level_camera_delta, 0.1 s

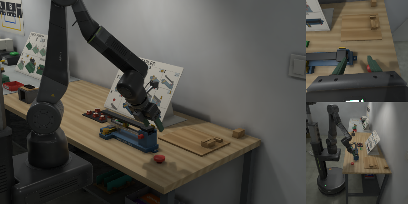R 12 546 1411, 38 83 41, 73 0 -68, 64. Base. Camera 668, 1 30 95, 100 -2 0

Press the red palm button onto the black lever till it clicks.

R503510474505498496500
